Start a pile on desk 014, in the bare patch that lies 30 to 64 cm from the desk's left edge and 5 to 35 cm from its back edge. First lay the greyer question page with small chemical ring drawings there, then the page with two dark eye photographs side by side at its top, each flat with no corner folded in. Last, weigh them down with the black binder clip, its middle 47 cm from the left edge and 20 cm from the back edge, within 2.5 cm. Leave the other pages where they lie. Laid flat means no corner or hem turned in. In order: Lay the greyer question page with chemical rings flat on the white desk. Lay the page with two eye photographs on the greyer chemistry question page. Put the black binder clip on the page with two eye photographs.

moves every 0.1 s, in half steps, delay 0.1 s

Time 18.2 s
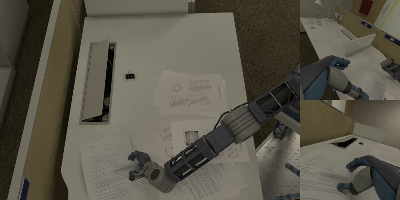C555 R465847418441580509501489599043t512511604i520567606m505567605r491534555e559775416 L584776366431553549535465587081t513510603i518411604m503411605r489410602e667688408

hold
R501496502
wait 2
R502496501
hold
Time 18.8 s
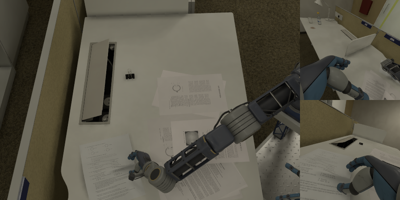C555 R465847418441580510502489599043t512511604i520567606m505567605r491534555e559775416 L584776366431553549535465587081t513510603i518411604m503411605r489410602e667688408

hold
hold
R499500504499492498500
R496504509499484496500
R495510512496476495500
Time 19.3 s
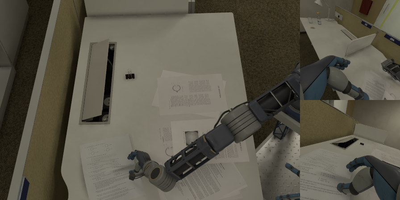C555 R464847419442581506496490599043t512511604i520567606m505567605r491534555e560772416 L584776366431553549535465587081t513510603i518411604m503411605r489410602e667688408

R494516514496472495500
R495518512498474494500
R496522509498480494500
R497526505499488498500
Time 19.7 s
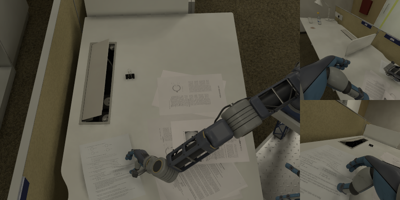C555 R463852420445583494477492597043t512511604i520567606m505567605r491534555e559768417 L584776366431553549535465587081t513510603i518411604m503411605r489410602e667688408

R501526504500496500500
R502516501
hold
hold
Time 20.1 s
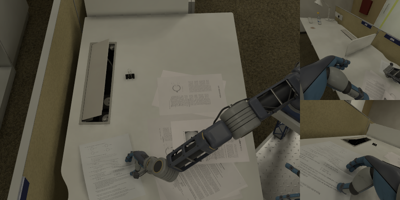C555 R463855420445583493475492597043t513511604i520567606m505567605r491534555e559770417 L584776366431553549535465587081t513510603i518411604m503411605r489410602e667688408

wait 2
Rt499500500
hold
R501500502500504500500
R501502504500506500500
R503502503500508500500
R503502503500508500500
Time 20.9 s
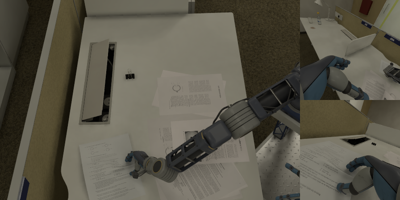C555 R463855421445583494479492597043t513511604i520567606m506567605r491534555e558771418 L584776366431553549535465587081t513510603i518411604m503411605r489410602e667688408

R503502503500510500500
R503502503500510500500t498501501
R503502503500510500500
R501502504502510499500t498501500
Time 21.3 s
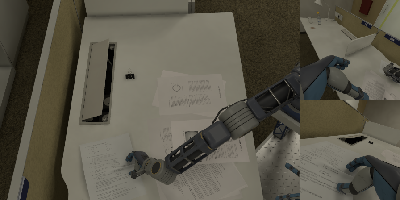C555 R463855421445583498485493599043t513511605i520567606m505567605r491534555e558773419 L584776366431553549535465587081t513510603i518411604m503411605r489410602e667688408

R501502504502510499500
R503502503500510500500t498502499
R503502503500510500500
R504502505502508499500
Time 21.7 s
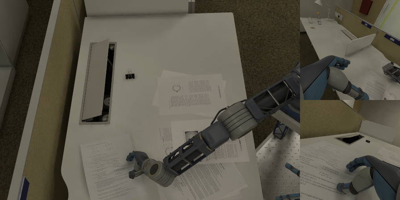C555 R463855421445583502492493599043t513512604i520567606m505567605r491534555e557776419 L584776366431553549535465587081t513510603i518411604m503411605r489410602e667688408

R504502505502508499500t498501500
R502502506500510500500
R502502506500510500500
R503500503500508500500
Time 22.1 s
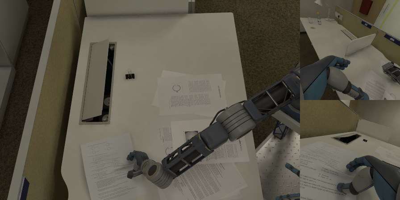C555 R463855422445583505497493600043t513511604i520567606m505567605r491534555e557778420 L584776366431553549535465587081t513510603i518411604m503411605r489410602e667688408

R502498501502506499500
R503490503502506499500
R503476503t498501500
R502462501t500500499
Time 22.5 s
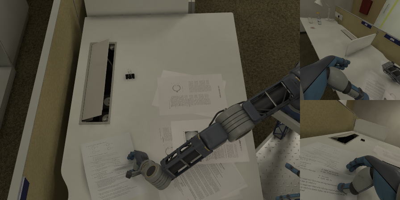C555 R463853422445583508502492600042t511512604i520567606m505567605r491534555e556779421 L584776366431553549535465587081t513510603i518411604m503411605r489410602e667688408

R502452499t501499500e506460492
R502456499t502499500e507464494
R502472499e503482495
R501490502
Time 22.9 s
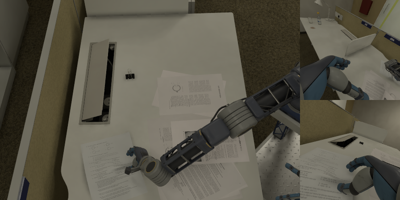C555 R463845422445583508502492600043t512512604i520567606m505567605r491534555e557772420 L584776366431553549535465587081t513510603i518411604m503411605r489410602e667688408

hold
hold
R502516501
R502532501
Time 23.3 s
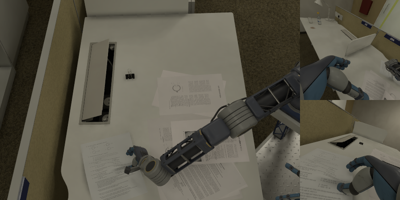C555 R463846422445583508502492600043t513512604i520567606m505567605r491534555e557772420 L584776366431553549535465587081t513510603i518411604m503411605r489410602e667687408

R502538501
R501532502
R501526502
R501520504
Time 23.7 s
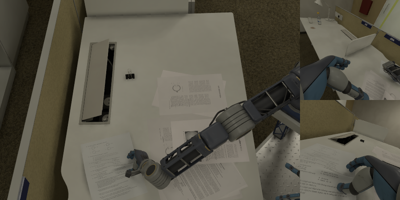C555 R463854422445583508502492600043t513512604i520567606m505567605r491534555e556781421 L584776366431553549535465587081t513510603i518411604m503411605r489410602e667687408

R503510510
R501502516
R501502525
R500500529t498500500
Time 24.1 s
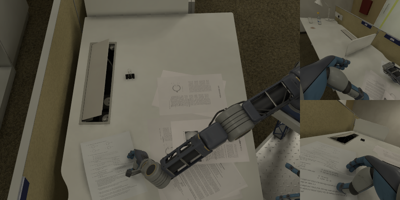C555 R463855425445583507502492600043t514511604i520567606m506566605r491534555e556780421 L584776366431553549535465587081t513510603i518411604m503411605r489410602e667687408

R501498525
R501492516
R501480510t498501500
R501466504
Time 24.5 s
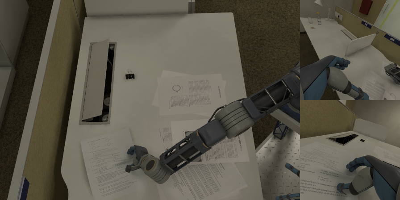C555 R463854429445583508502492600043t512511604i520567606m505567605r491534555e555776422 L584776366431553549535465587081t513510603i518411604m503411605r489410602e667687408

R502454501t500501500
R502454501t501500500
R502468501e507476494
hold
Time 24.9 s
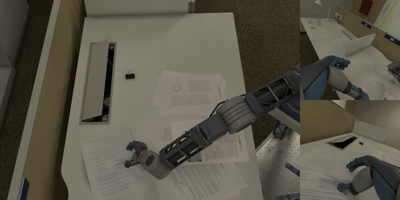C555 R463846429445583508502492600043t512512604i520567606m505567605r491534555e556769421 L584776366431553549535465587081t513510603i518411604m503411605r489410602e667687408

hold
R500498500
hold
hold
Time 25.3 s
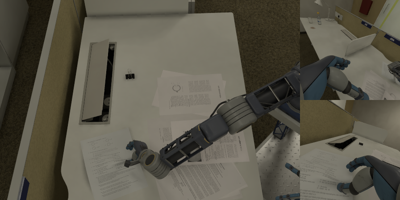C555 R463846429445583508502492600043t513512604i520567606m505567605r491534555e556769421 L584776366431553549535465587081t513510603i518411604m503411605r489410602e667687408

R517494501501492498500t500499500i500502500m500502500
R534488501505482494500
R552480499506472492500m500501500
R566480499509466489500t500499500
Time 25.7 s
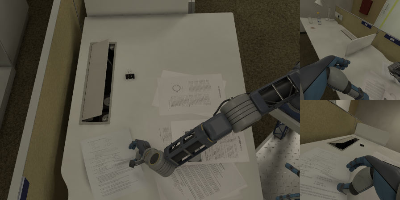C555 R469844428448585503489489599045t513511604i520569606m505569605r491534555e561759417 L584776366431553549535465587081t513510603i518411604m503411605r489410602e667687408

R581476499511458486500
R592476500512452484500
R596478501513450482500e579436450
R592484500514452483500e585460442
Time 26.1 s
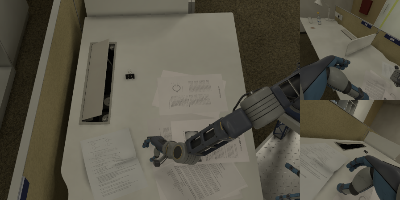C555 R487839427458591495455484588046t513510604i520569606m505569605r491534555e575742408 L584776366431553549535465587081t513510603i518411604m503411605r489410602e667688408

R569490501511466488500e567484451
R544496502506480492500e546500464
R530498502505484494500
R528496502503486495500e536516467
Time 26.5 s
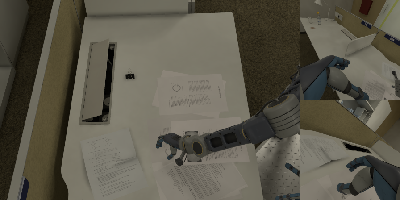C555 R498838427465593492438483576046t513510604i520569606m505569605r491534555e587741398 L584776366431553549535465587081t513510603i518411604m503411605r489410602e667688408

R528496502503486495500e529506479
R528498504505486494500e506480507
R534500503507484494500
R554498501507472490500
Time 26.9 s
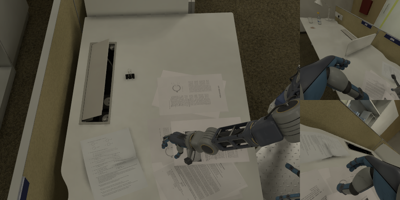C555 R505838428470595492429483568046t513510604i520569606m505569605r491534555e590737399 L584776366431553549535465587081t513510603i518411604m503411605r489410602e667688408

R580502497511458486500
R593504496512448484500
R594510494512446484500
R594514495511448482500
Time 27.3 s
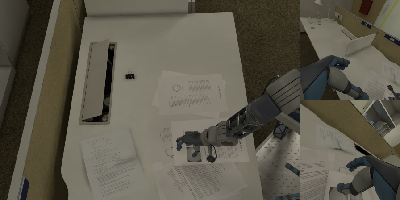C555 R523840427483598493409487539046t513510604i520569606m505568605r491534555e586723413 L584776366431553549535465587081t513510603i518411604m503411605r489410602e667688408

R593516496511450482500
R582516497512456484500
R570516498511462486500
R554514499508470491500
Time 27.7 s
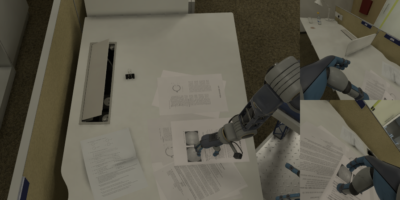C555 R541843426496600498400497506046t513510604i520569606m505568605r491534555e585719417 L584776366431553549535465587081t513510603i518411604m503411605r489410602e667688408

R537508500505480494500
R519504501503490495500
hold
hold
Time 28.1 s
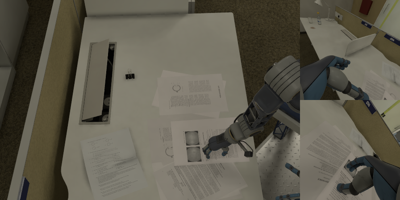C555 R546845426500600500400500496046t513510604i520569606m505568605r491534555e585719417 L584776366431553549535465587081t513510603i518411604m503411605r489410602e667688408

hold
R501510502t500505500i500495500m500495500
R501526502
R501538502t500505500i500494500m500495500
R501542502t500504500i500494500m500495500
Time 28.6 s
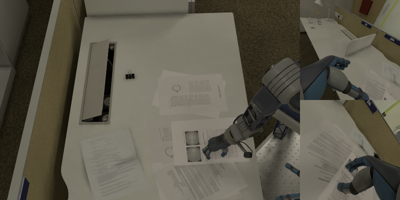C555 R546849426500600500400500497038t513514604i520565606m505564605r491534555e582724415 L584776366431553549535465587081t513510603i518411604m503411605r489410602e667688408

R501536502498498501500t500504500m500495500
R500524500t500504500m500497500
R500512500i500497499m500498499
Ri500500499
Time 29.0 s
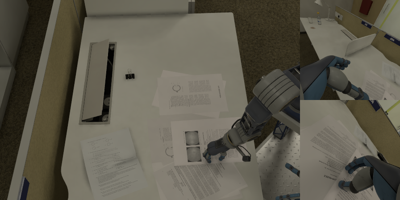C555 R546855426500600499400500496028t513518604i520559606m505559605r491534555e578730414 L584776366431553549535465587081t513510603i518411604m503411605r489410602e667688408

Rt500504499i500497499m500498499
Rt501508498i499494499m500496499r500500498
Rt501511498i499493499m500495499
Rr500500497
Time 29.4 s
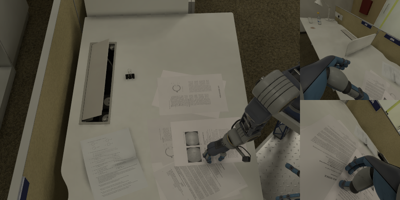C555 R546856426500600499400500496022t513521604i520556605m505556604r491534554e578730414 L584776366431553549535465587081t513510603i518411604m503411605r489410602e667688408

Rt500505499m500498500
Rt500501500i500498500r500500498
R503498503t500498501m500501501r500500498
Rt500497501
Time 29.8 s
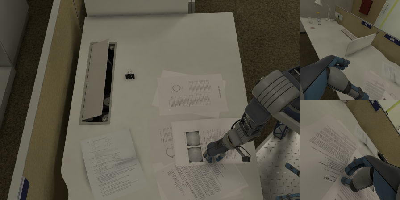C555 R546856426500600499400500496013t513527603i519553604m505553603r491534552e578730414 L584776366431553549535465587081t513510603i518411604m503411605r489410602e667688408

R501498502m500501501r500501499
Rt500498501i500500501r500501500
Rt500498501r500500501
Rm500500501r500500502
Rr500500502
R502502501i500499500r500500502
hold
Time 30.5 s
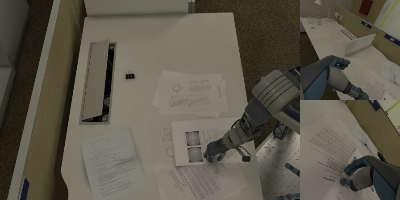C555 R546855426500600499400500496016t513524604i519552605m505553605r491534552e578730414 L584776366431553549535465587081t513510603i518411604m503411605r489410602e667688408

Rr500500501
Rr500500501
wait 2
Rt500502500i500499500m500499500
Rt500506498i500497499m500497499r500500499
Rt501511497i500494498m500495498r500500498
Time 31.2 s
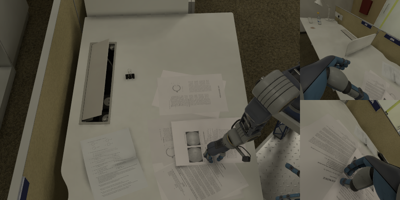C555 R546855426500600499400500496014t513525604i519551605m505553605r491534554e578730414 L584776366431553549535465587081t513510603i518411604m503411605r489410602e667688408

hold
Rm500497499r500500498
Rm500498500r500500498
Ri499498500m500498500r500500498
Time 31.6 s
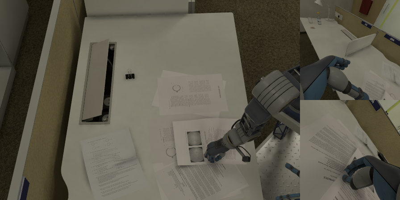C555 R546856426500600500400500496001t514534602i519547604m505549603r491534551e578730414 L584776366431553549535465587081t513510603i518411604m503411605r489410602e667688408

Rt500502500r500500498
Rt500502500m500498500r500501498
Rt500503500i500498500m500498500r500501498
Rt500503499i500497499m500498500r500501498
Rt500504499m500498500r500501498
Ri500496499m500497499
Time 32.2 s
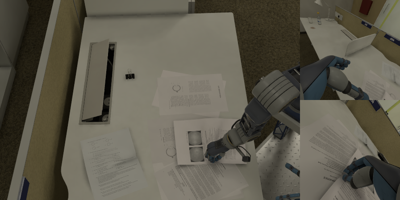C555 R546856426500600500400500496000t513534602i519545604m506546604r491536547e578730414 L584776366431553549535465587081t513510603i518411604m503411605r489410602e667688408

hold
hold
Rt500505498m499497499
hold
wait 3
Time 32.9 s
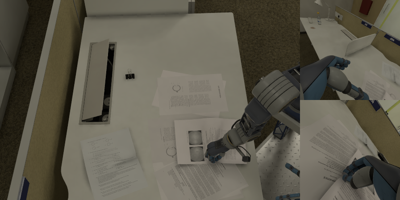C555 R546856426500600499400500496000t513534602i520544604m505546604r491536547e578730414 L584776366431553549535465587081t513510603i518411604m503411605r489410602e667688408

R501494502
R501488502
R502472501
R502456499
R498434501
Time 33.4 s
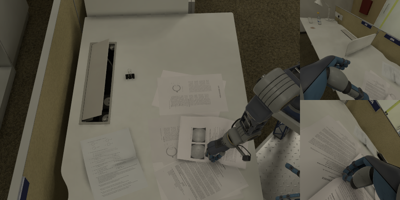C555 R546852426500600500400500496000t513534602i520544604m505545604r491536547e581725416 L584776366431553549535465587081t513510603i518411604m503411605r489410602e667688408

R494420502
R486414502
R479416500
R477430500
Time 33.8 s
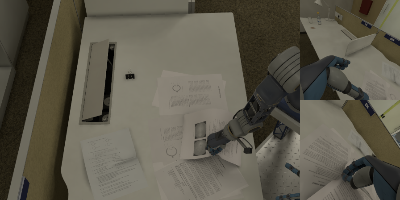C555 R544835426500600499400500496000t513534602i520544604m505545603r491536547e592709425 L584776366431553549535465587081t513510603i518411604m503411605r489410602e667688408

R482448503
R492470502
R498488501
hold
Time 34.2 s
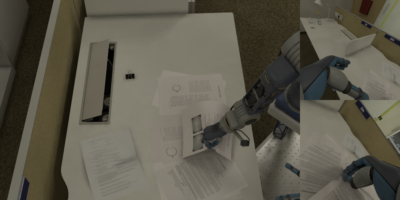C555 R541826426500600499400500496000t513534602i520544604m505545603r491536547e596704429 L584776366431553549535465587081t513510603i518411604m503411605r489410602e667688408

hold
hold
hold
hold
